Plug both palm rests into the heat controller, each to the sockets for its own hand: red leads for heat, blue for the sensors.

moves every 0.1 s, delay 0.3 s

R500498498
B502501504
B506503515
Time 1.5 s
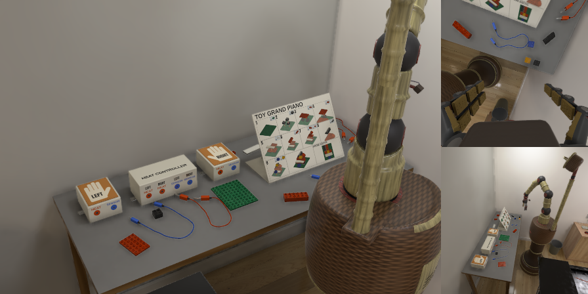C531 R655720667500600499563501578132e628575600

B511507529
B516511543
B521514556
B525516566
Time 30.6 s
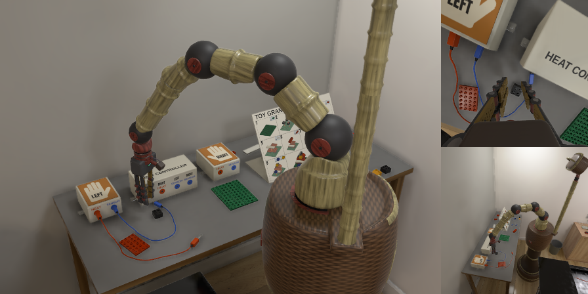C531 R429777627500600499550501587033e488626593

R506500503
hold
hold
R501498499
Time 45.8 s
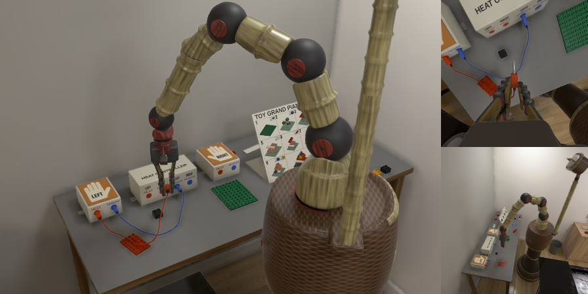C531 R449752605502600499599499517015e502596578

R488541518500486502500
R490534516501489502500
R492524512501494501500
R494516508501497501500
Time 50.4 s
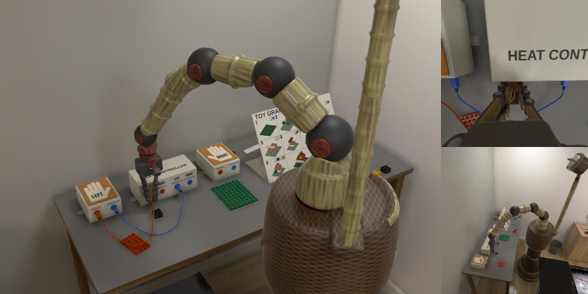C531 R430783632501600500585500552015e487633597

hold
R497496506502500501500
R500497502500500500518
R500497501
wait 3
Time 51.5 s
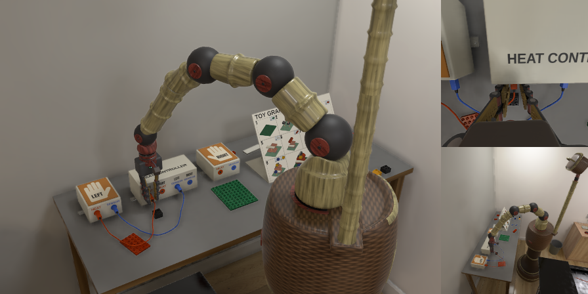C531 R430783633501600499585500552028e487632597

R502494497
R503488496
R507480491500499500500
R512474485500497500500
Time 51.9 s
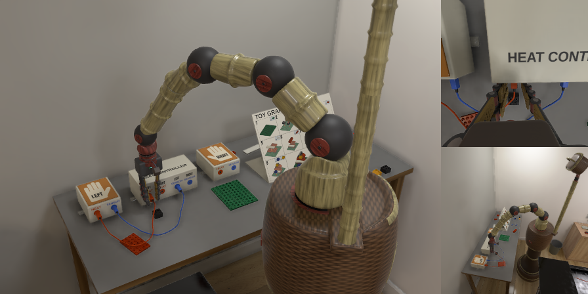C531 R430783633501600500585500553033e487632597

R519470478500493500500
R526471472500489500500
R534477468500484500500
R539484468500479500500
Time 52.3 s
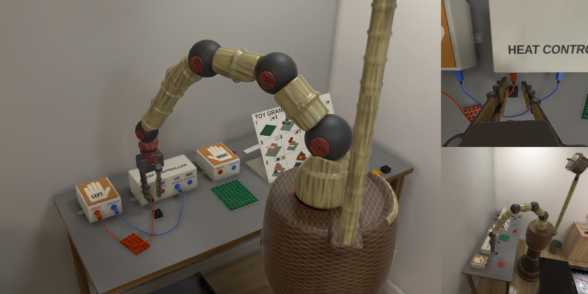C531 R433776630500600500584500554033e489625594

R544491468500474500500
R546495468500471499500
R547497468500470499500
R546497470500470499500
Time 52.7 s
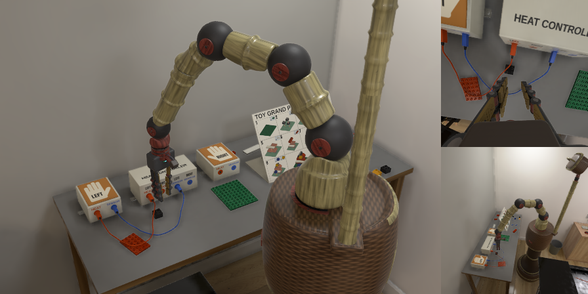C531 R446767617499600500570500572033e497609588

R542498473500473499500
R536498476499477499500
R526498483499483499500
R516498490500489499500
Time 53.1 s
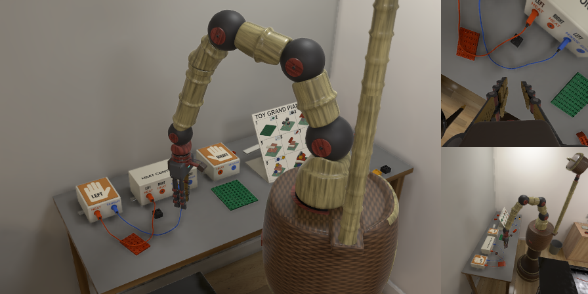C531 R466765605499600501533500594033e504601582

R507499495
R503499498
hold
hold
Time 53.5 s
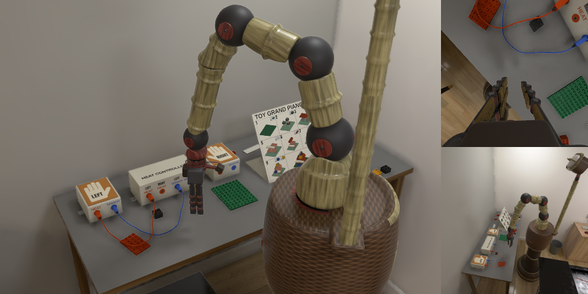C531 R477765598500600500507500600033e508597580

hold
hold
hold
R501499500
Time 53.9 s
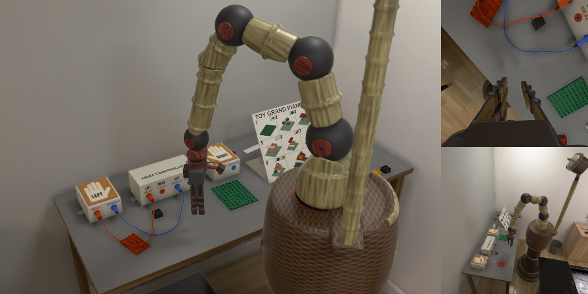C531 R478765597500600500507500600033e508597579

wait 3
B499498498
B496494490
B492487479
B488480468
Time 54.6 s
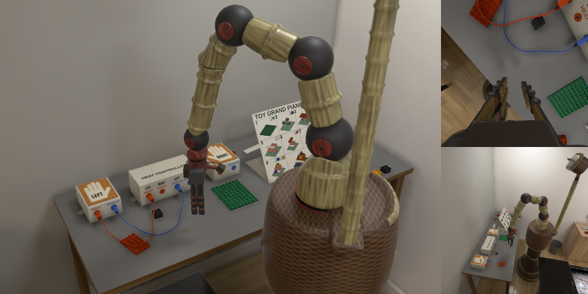C531 R478765598500600500507500600033e509597580

B484473458
B479468449
B476463441
B473459435
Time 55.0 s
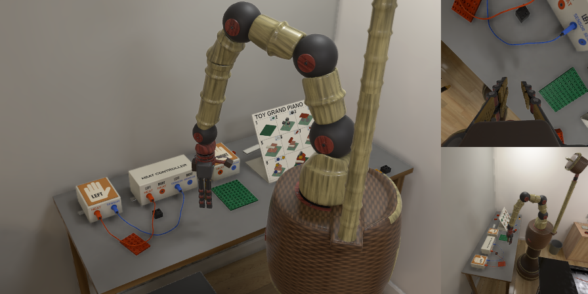C531 R486765609501600501514499599033e515597588

B471457430
B470455427
B470454426
B470455427
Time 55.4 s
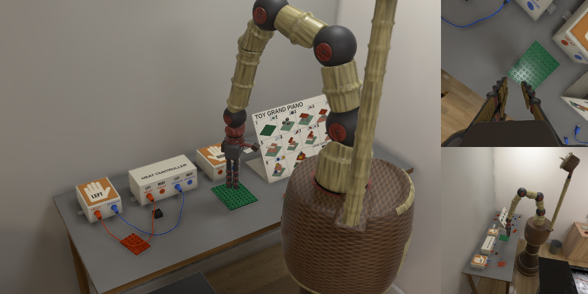C531 R513765639501600500531500595033e536597611

B470457430
B472459434
B475462440
B479467447
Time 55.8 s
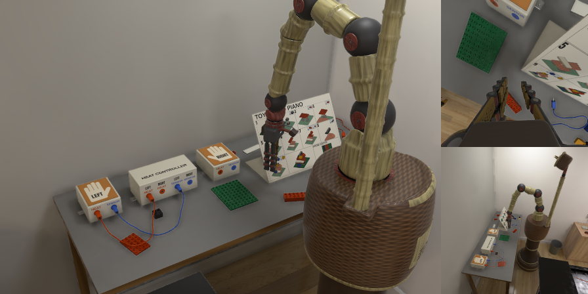C531 R552765667500600500551500586033e568597635

B483472456
B487478466
B491485477
B495493488
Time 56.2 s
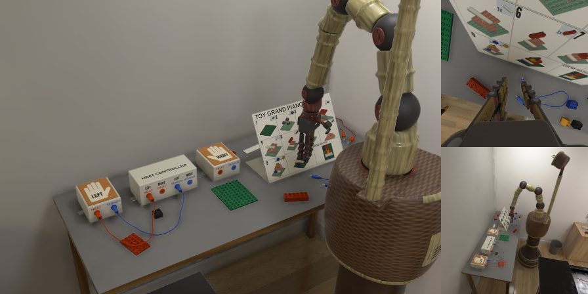C531 R587765683500600500565500576033e598597649

hold
hold
hold
hold
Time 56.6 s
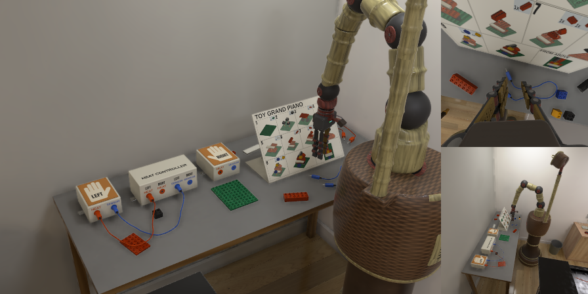C531 R599765687500600500569500572033e611597654

hold
hold
hold
hold
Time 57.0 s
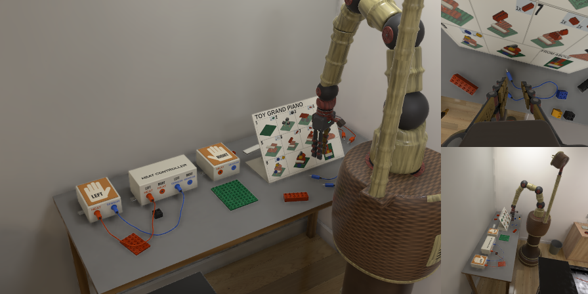C531 R599765687500600500569500573033e611597654

R500502497500497500500
R501507496500494500500
R501514493500490500500
R501520491500485500500
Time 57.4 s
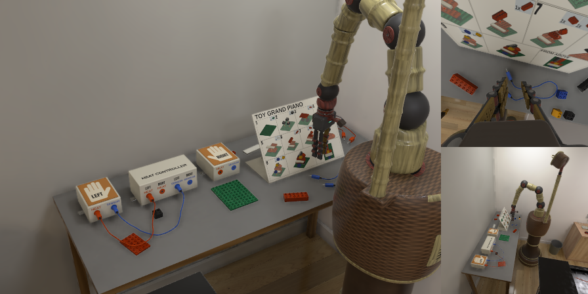C531 R599765687500600500569500573033e611597654

R502523489500483500500
R502522491500484500500
R502516493500488500500
R501509494500492500500
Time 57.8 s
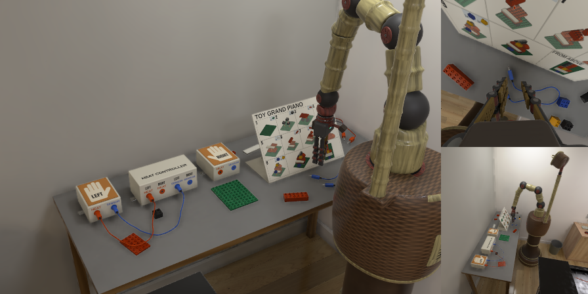C531 R599772684501600499555500584033e610602656

R501503496500496501500
R500500498
hold
hold
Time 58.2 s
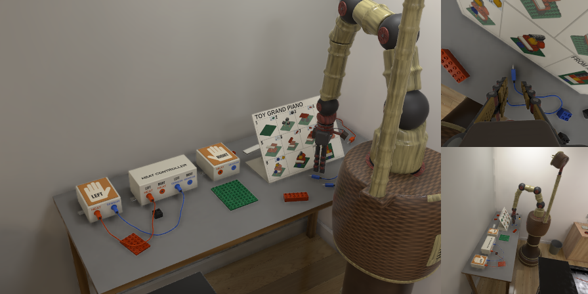C531 R600779681501600499541501591033e608608659

hold
R500503499
R500508499500499500500
R500514499
R500517499
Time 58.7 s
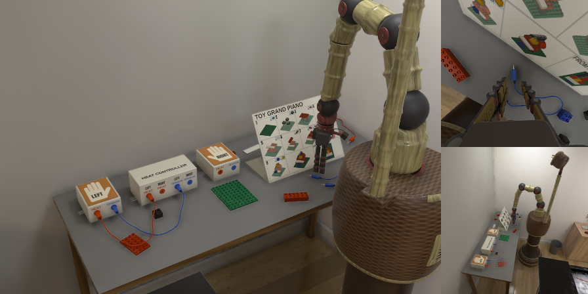C531 R600779682500600499541501591033e608608660

R500518498501500500500
R500515499
R500509499
R501505499500500500500
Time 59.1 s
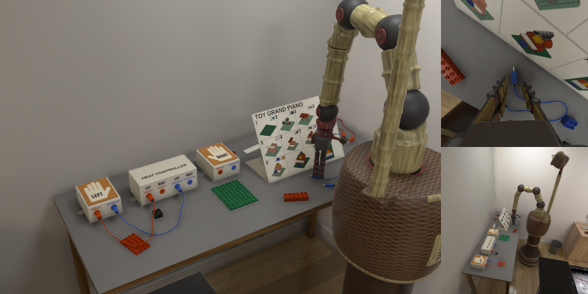C531 R599786681500600499540501592033e607613662

hold
R500499499
hold
R500499499500500500467
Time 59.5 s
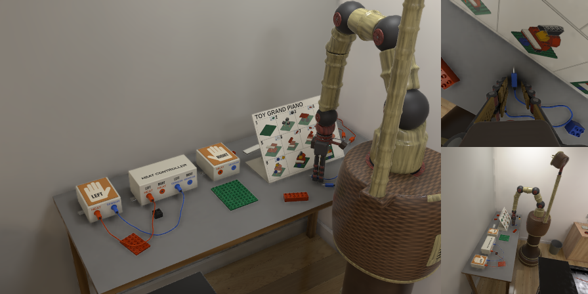C531 R599790681500600499540501592033e606618664

hold
hold
hold
hold
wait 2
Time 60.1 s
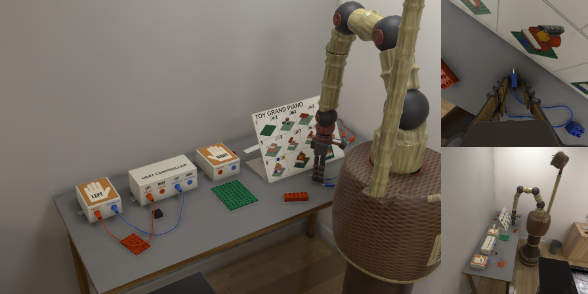C531 R599790681500600499540501592031e606618664

hold
hold
hold
hold
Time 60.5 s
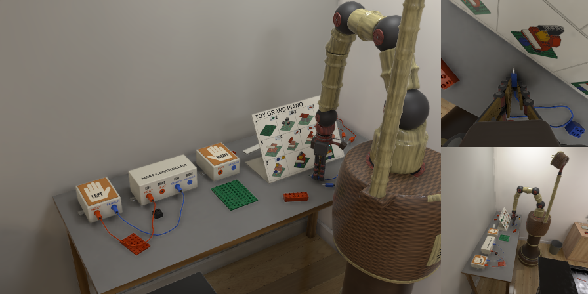C531 R599790681500600499540501592012e606618664

hold
R500494499
R500489499
R500480499500501500500
R501471498500502500500
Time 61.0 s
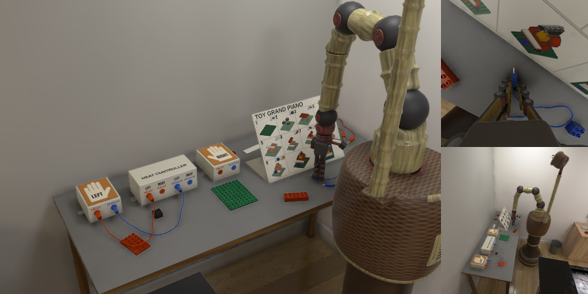C531 R599790681500600499540501592012e606618664

R501460498500505500500
R500451498500507500500
R500445499500509500500
R500443499499510500500
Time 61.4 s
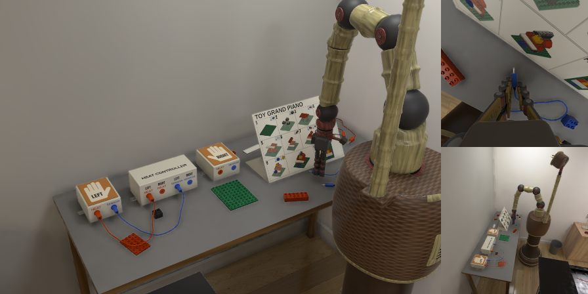C531 R599783682500600500541500591012e607611661

R500443499499510500500
R500443499499511500500
R500443499499511500500
R501442499499511499500
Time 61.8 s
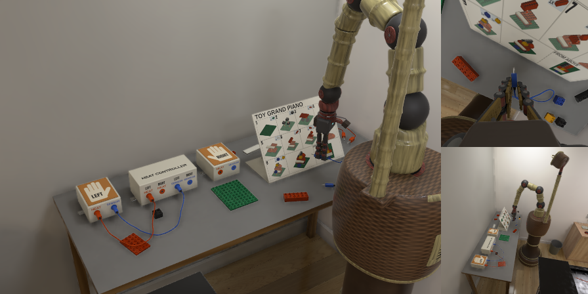C531 R599762681500600500552500586012e612593650

R501442499500510499500
R500442498500510500500
R500442498499511500500
R501442499499511500500
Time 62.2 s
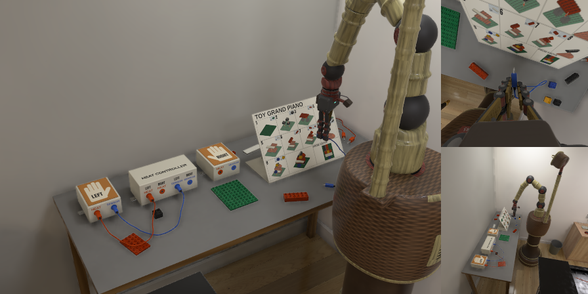C531 R599738681500600500564500576012e618577634

R501442500499511500500
R500442499499511500500
R500442499499510500500
R500442498500509500500
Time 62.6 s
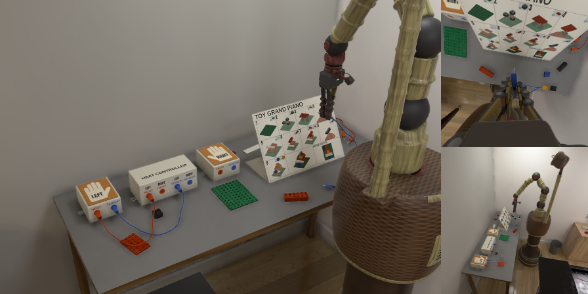C531 R599714680500600501575500566012e624565617

R498441497500507500500
R494441496499504499500
R490442494499502499500
R487444492
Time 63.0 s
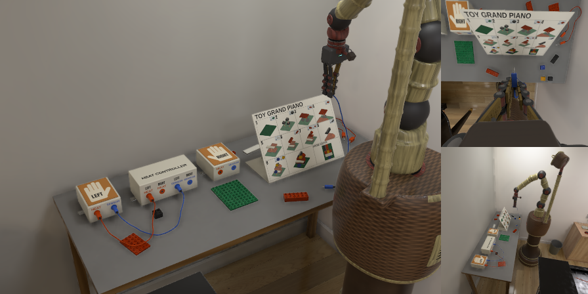C531 R599691680500600501584500554012e630558601

R483450489
R480457487
R476471485
R472482484
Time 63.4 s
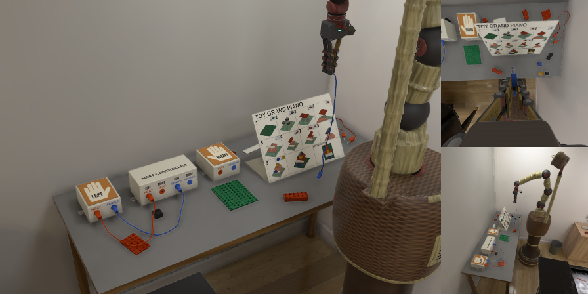C531 R596667678501600501586499551012e634555590

R468492481
R465496479
R462498476
R458498474
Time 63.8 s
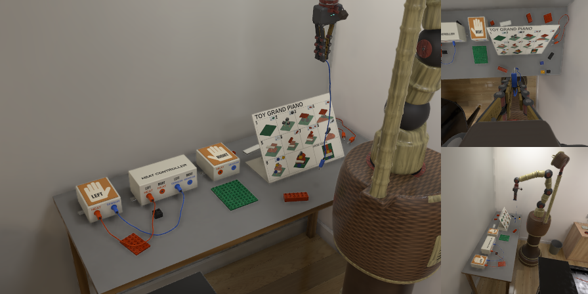C531 R586654672501600501586499551012e636554585

R455499472499499502500
R453499471
R453499471
R455499472
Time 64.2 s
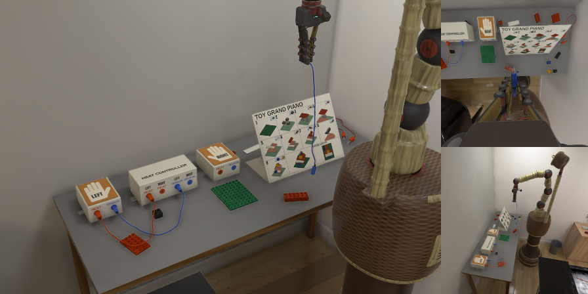C531 R569654662502600501586498551012e635554586

R458500474
R462499476
R466500479
R469503481
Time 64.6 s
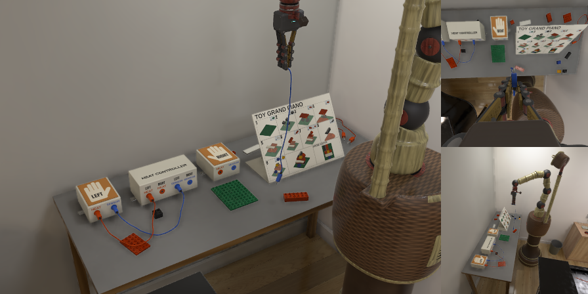C531 R550654650501600501586499552012e630554589

R473513483
R476523485
R477534486
R476540486
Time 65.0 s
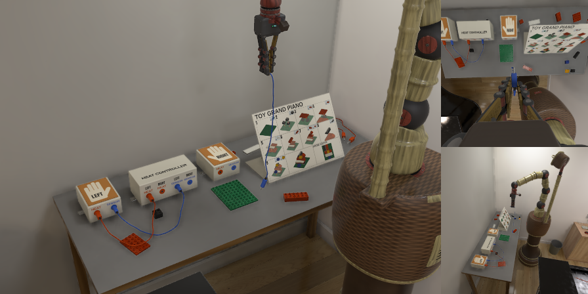C531 R534655641501600500586499552012e622555592

R474544485
R473544484
R473544484
R474543485
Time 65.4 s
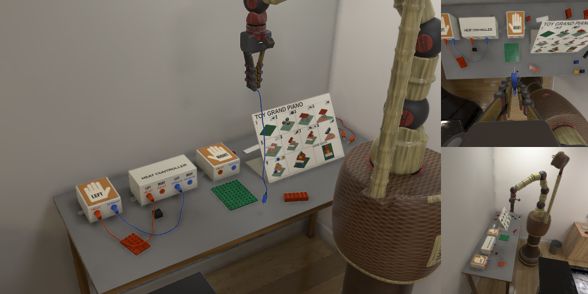C531 R524668635501600500586499552012e612558595

R476543487
R476542487
R477542488
R476542489
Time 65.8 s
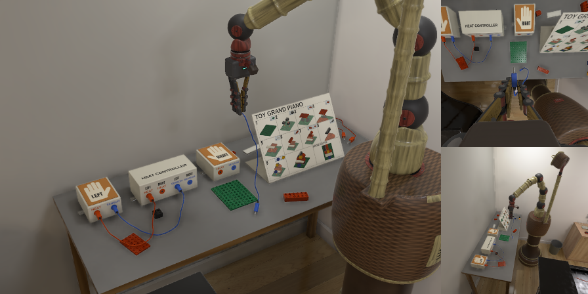C531 R512687628501600500586499552012e597564598

R476543493
R476543496
R475543501
R474542505
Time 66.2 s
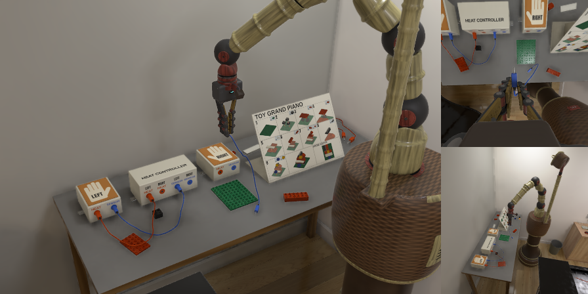C531 R501705623501600500586499551012e582572600

R475542507
R475542508
R475542508
R476542509
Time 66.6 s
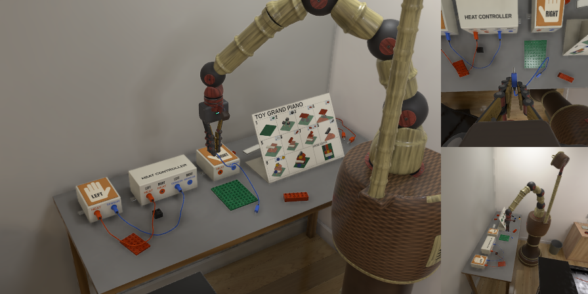C531 R489726623501600500586499552012e563588604

R480543512
R485544517
R493545523
R499545528
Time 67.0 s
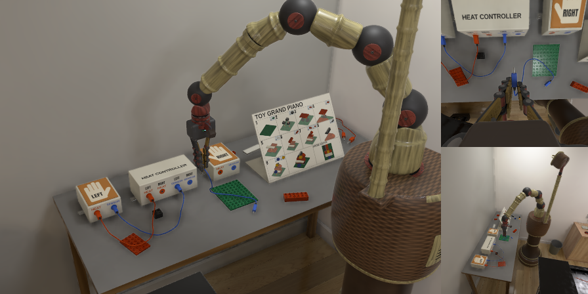C531 R479742626502600500586499552012e553600606

R502544530500499501500
R503542529
R501538526
R500532522
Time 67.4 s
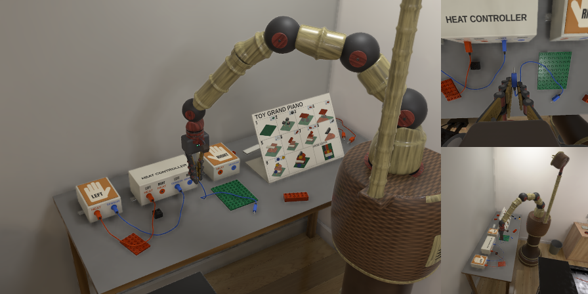C531 R474761634501600500586499552012e545616613

R499523516
R499515512
R499507507
R499503504
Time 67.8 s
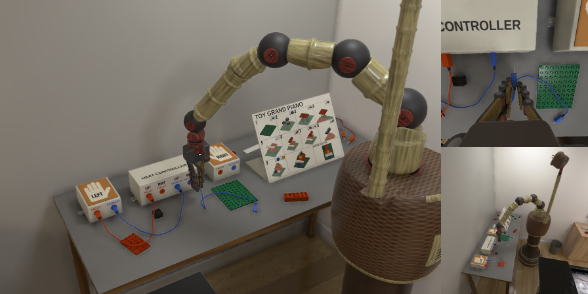C531 R474778645501600499585499552012e541631620

R500500502
hold
R501499500
hold
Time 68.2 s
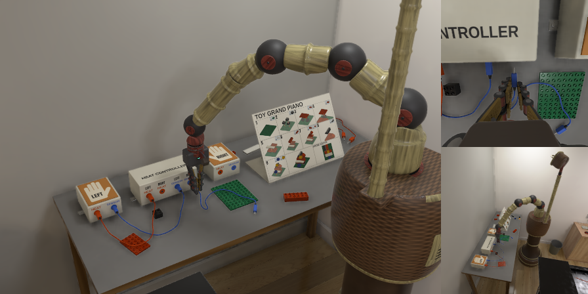C531 R473783649501600500585500552012e540636622

hold
hold
hold
hold
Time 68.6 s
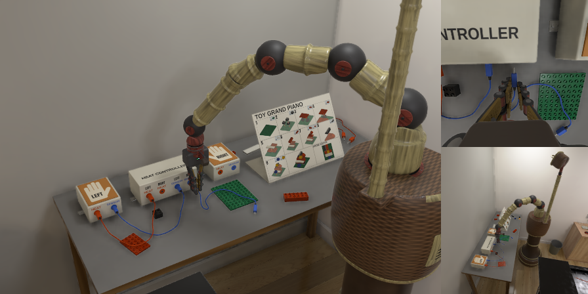C531 R473783649501600500585500552012e540636623

R502498500
R503497500
hold
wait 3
R500498502500501500500
